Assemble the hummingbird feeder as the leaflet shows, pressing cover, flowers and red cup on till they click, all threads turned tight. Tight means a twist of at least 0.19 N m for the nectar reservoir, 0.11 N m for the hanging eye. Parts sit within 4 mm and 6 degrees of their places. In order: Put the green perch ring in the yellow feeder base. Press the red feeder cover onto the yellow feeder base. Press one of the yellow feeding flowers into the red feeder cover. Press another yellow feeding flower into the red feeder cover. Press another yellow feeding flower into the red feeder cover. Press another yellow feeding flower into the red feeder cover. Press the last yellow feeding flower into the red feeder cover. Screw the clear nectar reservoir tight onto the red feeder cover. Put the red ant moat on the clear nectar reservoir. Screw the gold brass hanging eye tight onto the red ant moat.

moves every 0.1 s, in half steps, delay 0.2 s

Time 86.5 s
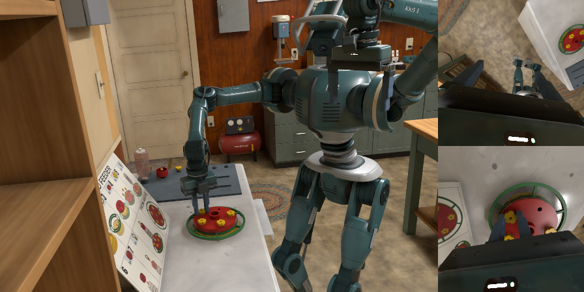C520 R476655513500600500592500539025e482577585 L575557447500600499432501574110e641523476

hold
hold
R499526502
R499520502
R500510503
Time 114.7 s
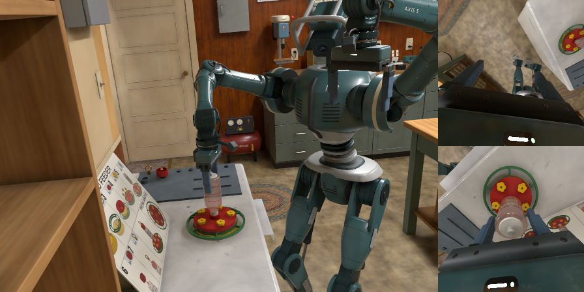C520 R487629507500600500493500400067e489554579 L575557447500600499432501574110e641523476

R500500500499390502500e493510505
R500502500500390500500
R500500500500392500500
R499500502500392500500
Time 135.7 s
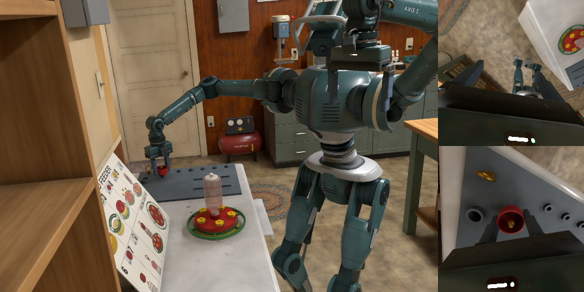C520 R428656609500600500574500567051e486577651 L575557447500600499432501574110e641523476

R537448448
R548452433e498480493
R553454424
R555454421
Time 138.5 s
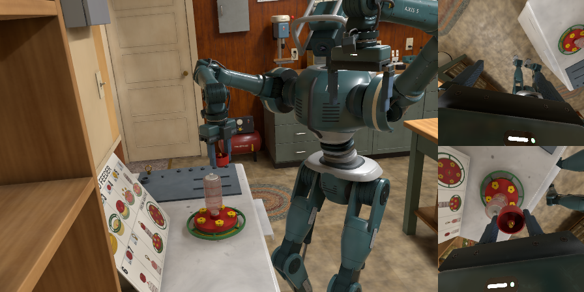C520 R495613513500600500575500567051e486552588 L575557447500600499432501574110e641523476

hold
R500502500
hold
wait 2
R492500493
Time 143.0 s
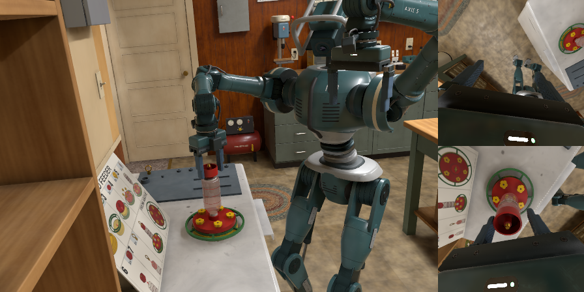C520 R487618507500600500575500567066e486557582 L575557447500600499432501574110e641523476

R500452500e509474502
R499444504500498500500e509470505
R494446510e505476512
R481460528500494500500e495484527
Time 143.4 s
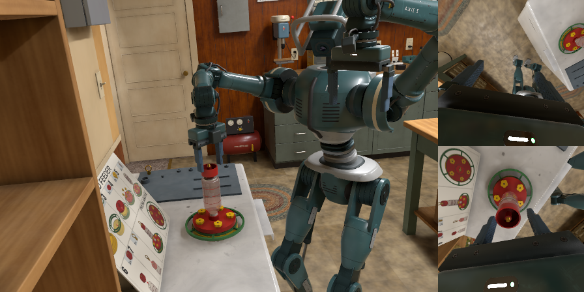C520 R487610507500600500574500567066e488552582 L575557447500600499432501574110e641523476

R467478548500490500500
R454500569500488500500
R443514581500484500460
R441522586500482500460
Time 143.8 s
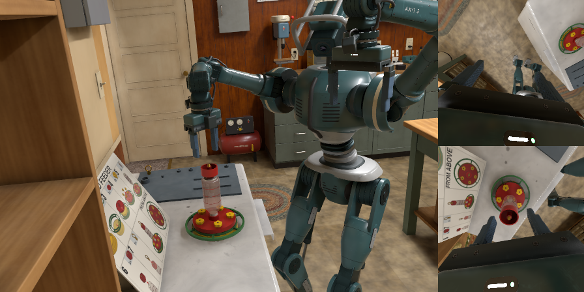C520 R482603515500600500571500571066e485551592 L575557447500600499432501574110e641523476

R440524588500482500462
R441526589501484498500e487518579
R441528589501484498500
R441528586500482500500
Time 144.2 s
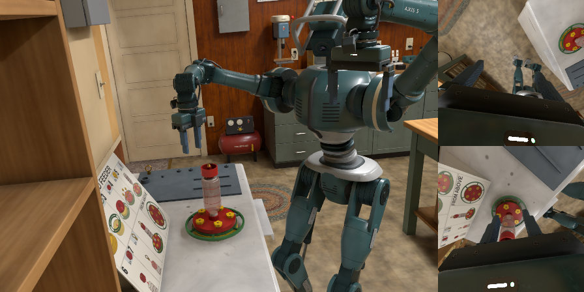C520 R471607531500600499562501579043e481554606 L575557447500600499432501574110e641523476

R441530586502482501500
R442532588502484501500
R442534588502484501500
R441534586500482500500
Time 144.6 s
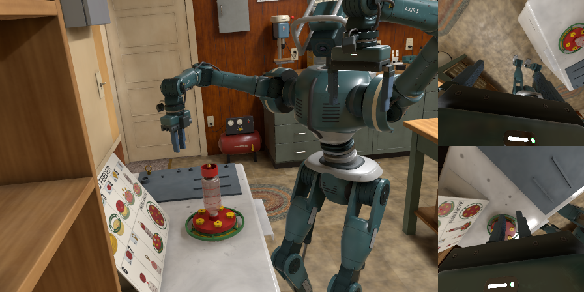C520 R458613550500600499551501586023e480560623 L575557447500600499432501574110e641523476

R441534586501482498500e511520552
R441534586503484500500e512516545
R442534585502482501500e510516538
R442538585500482500500
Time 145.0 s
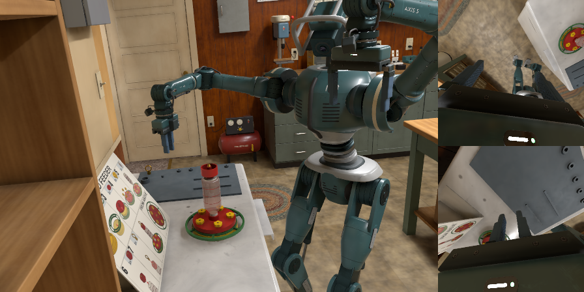C520 R445620570500600500539500592023e481566636 L575557447500600499432501574110e641523476

R442538585500482500500
R442540585502482501500
R444540583502484501500
R445540585500484500500
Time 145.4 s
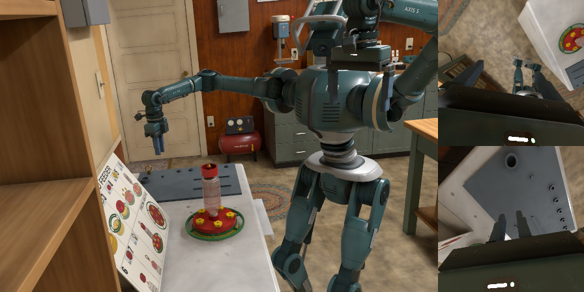C520 R432628588501600500527500596023e483570643 L575557447500600499432501574110e641523476

R444540583500482500500
R446542580502482501500
R451544572500484503500
R463542555500488503500
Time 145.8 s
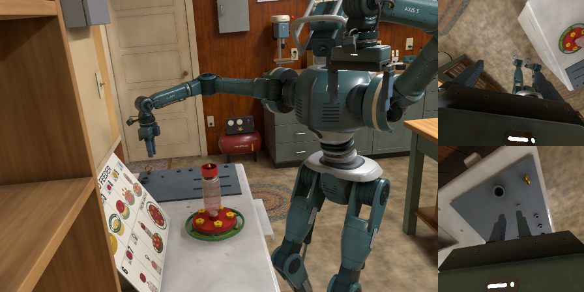C520 R418638609501600500512500599023e483575644 L575557447500600499432501574110e641523476

R473540537502492501500
R484528518
R496516505500498500500
R500508500
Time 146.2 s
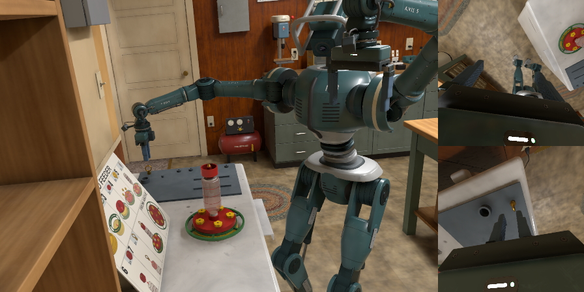C520 R411647619500600500505500600023e482578641 L575557447500600499432501574110e641523476

R500504500
R498502499
hold
hold
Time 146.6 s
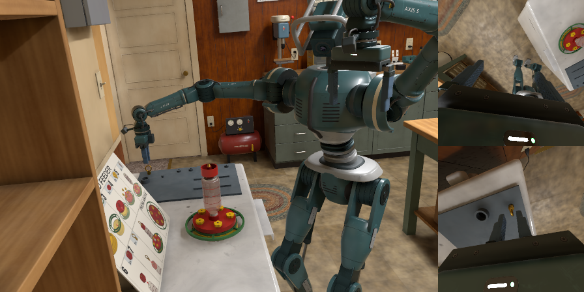C520 R410649620500600500504500600023e482579640 L575557447500600499432501574110e641523476

hold
hold
R500510500500496500500
R502522501500494500500
R502536501500494500500
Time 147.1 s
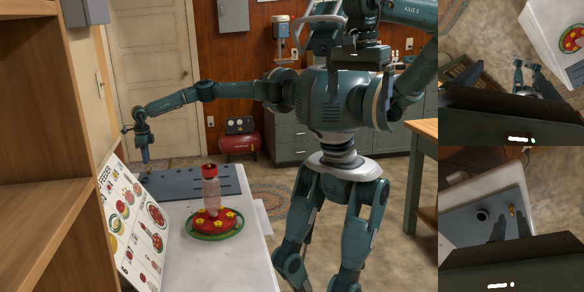C520 R410650620500600500503500600023e481580640 L575557447500600499432501574110e641523476

R502544501500494500500
R500534500500496500500
R500518500
R500508500
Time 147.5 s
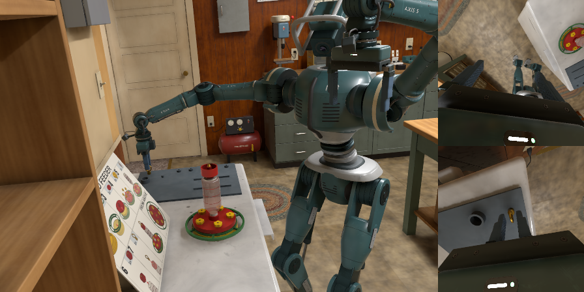C520 R411658620500600500498500600023e481583639 L575557447500600499432501574110e641523476

hold
hold
R500500500500500500477
hold
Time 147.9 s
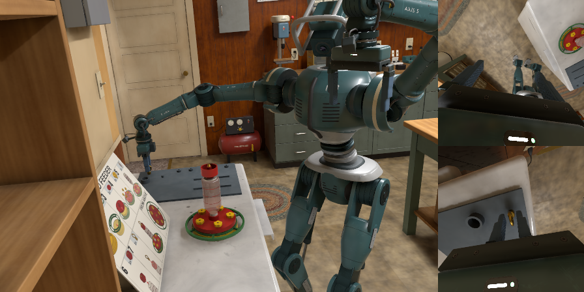C520 R411659620500600500498500600023e481583638 L575557447500600499432501574110e641523476

hold
hold
hold
hold
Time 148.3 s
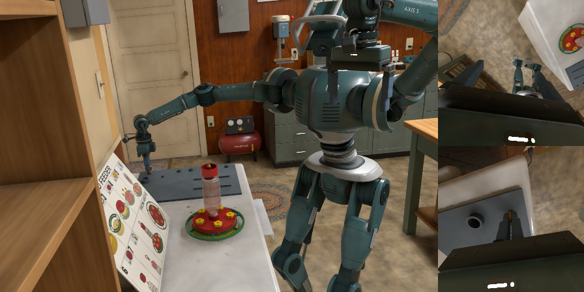C520 R411659620500600500498500600005e481583638 L575557447500600499432501574110e641523476

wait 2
R500492500
R501482498
R505468494500498500500e504478511 Le502500501
R512456484500496500500
R523448464500492500500
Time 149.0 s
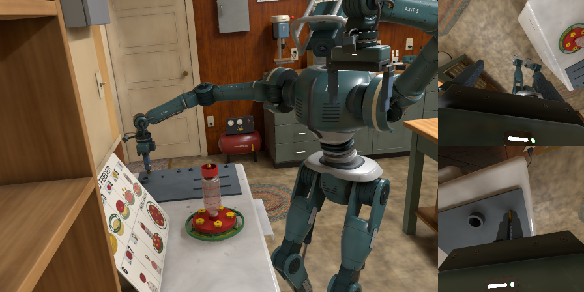C520 R411656620500600500498500600004e481581640 L575557447500600499432501574110e641523476

R536448446500486500500
R546450431500482500500
R552450421498480499500
R555452418500480497500
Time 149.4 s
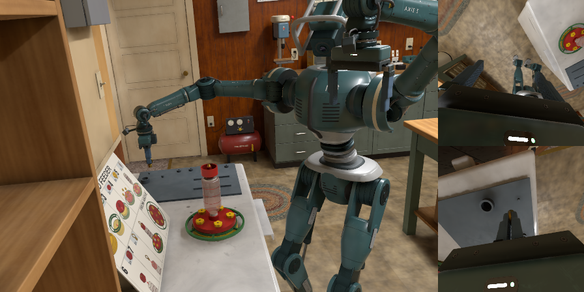C520 R417645611499600500490500600004e484576645 L575557447500600499432501574110e641523476

R555454418501480498500
R556456417500480500500e495476485
R556456417498480499500e494478482
R556456417498480499500e491480474
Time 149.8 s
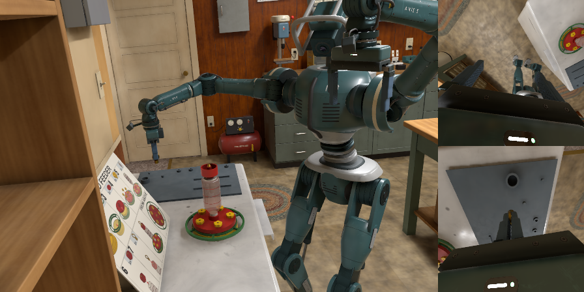C520 R429635593500600500475500597004e484572644 L575557447500600499432501574110e641523476

R556458417500478500500
R556458417500478500500
R555460415498480499500
R555460415498480499500
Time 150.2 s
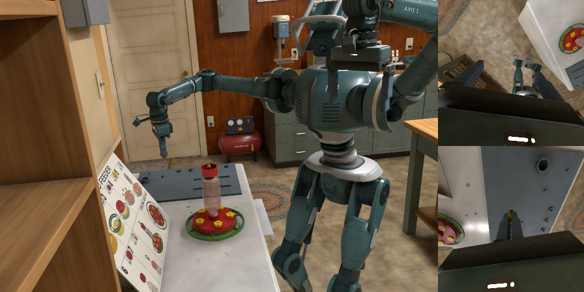C520 R440626577499600500462500592004e482568640 L575557447500600499432501574110e641523476

R558460415500480500500
R558460415500480500500e493472438
R559462414500480500500e497470436
R558464415498480499500e499472431
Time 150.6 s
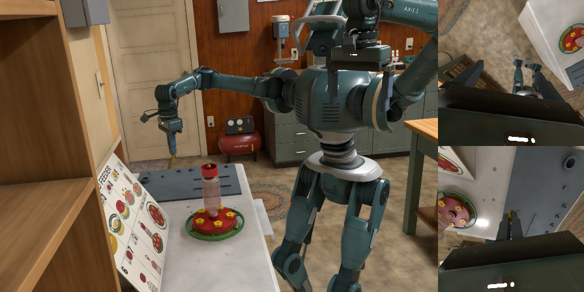C520 R454617557500600500446500584004e479562626 L575557447500600499432501574110e641523476

R558466415498478499500
R558466415500478500500
R559468414500480500500
R558468412500480500500
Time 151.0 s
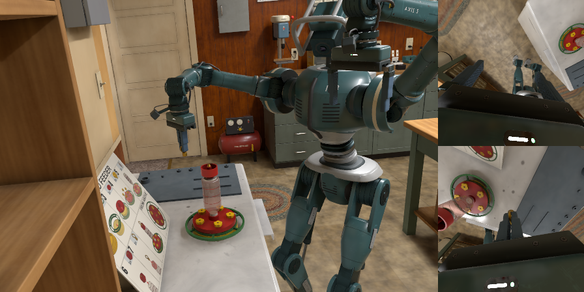C520 R465610540500600500435500576004e479558614 L575557447500600499432501574110e641523476

R556470414500480500500
R555474418498480499500e526480422
R553480424498482499500
R541494440500486500500
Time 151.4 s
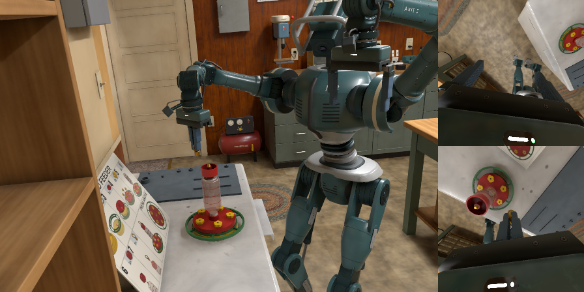C520 R479602519500600501423500564004e484553592 L575557447500600499432501574110e641523476

R527508460499490502500
R511512481
R504512495
R500508500
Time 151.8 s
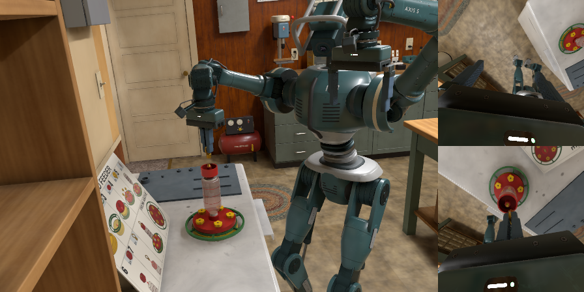C520 R487601508500600500417500556004e488552583 L575557447500600499432501574110e641523476

R500504500
R500502500
hold
hold
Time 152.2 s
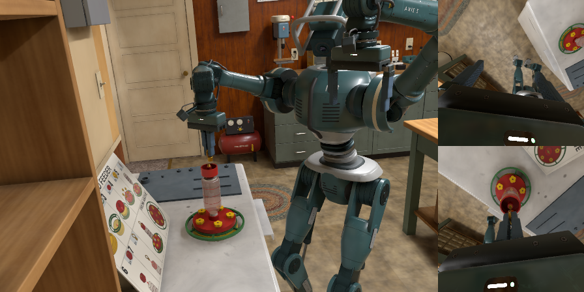C520 R487603507500600500417500556004e487553583 L575557447500600499432501574110e641523476

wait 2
R497502497
R495504493
R494504492
R495504493
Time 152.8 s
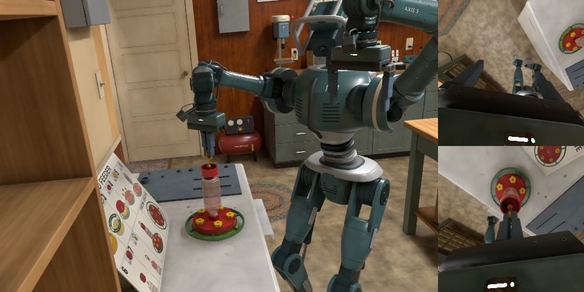C520 R487603507500600500417500556004e487554582 L575557447500600499432501574110e641523476

hold
R498502499
R498506499
R498512499
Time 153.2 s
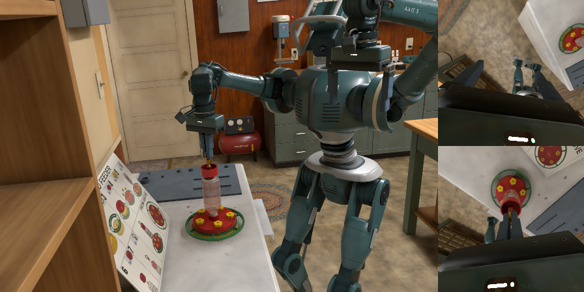C520 R486604506500600500417500556004e488554581 L575557447500600499432501574110e641523476

R500514500
R500512500500508500500
R500508500501546498500
R500508500501586498500
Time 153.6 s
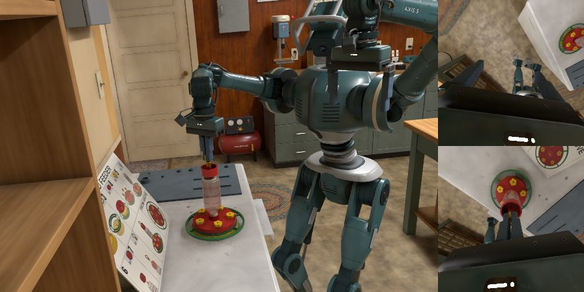C520 R486606505500600499418500557004e487555581 L575557447500600499432501574110e641523476

R500508500500606500500e504486501
R500508500500610500500e506484502
R501508498498612499500e506486500
R501508498500612497500
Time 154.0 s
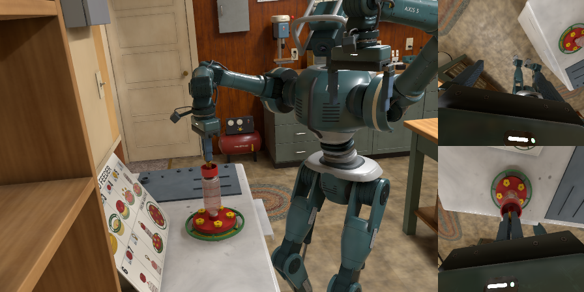C520 R486606505499600500467500594004e488553581 L575557447500600499432501574110e641523476

R501508498500610497500
R501508498498610499500
R501508498498610499500
R500508497498610499500e508484499
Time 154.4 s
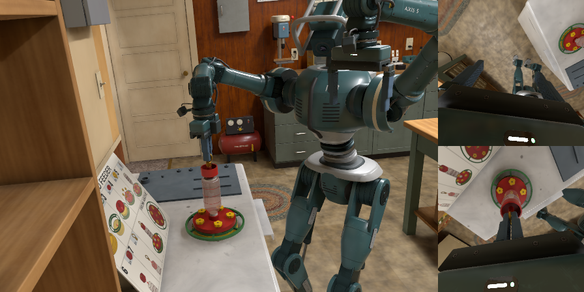C520 R486606506499600500556500583004e490550581 L575557447500600499432501574110e641523476

R500508497498612499500e510482498
R500508497498612499500e508484499
R500508497498610499500
R500508497498610499500
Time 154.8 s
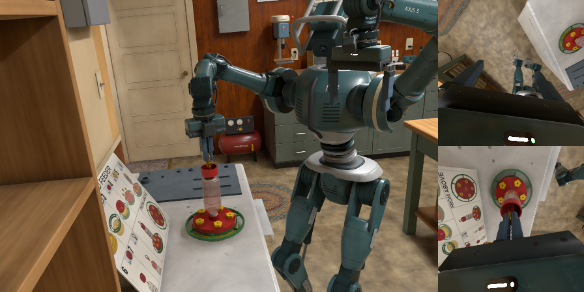C520 R486606506500600501597500525004e491547580 L575557447500600499432501574110e641523476

R498508499497612500500
R498508499497612500500
R498508499500610500500e514480496
R498508499500610500500e517478496
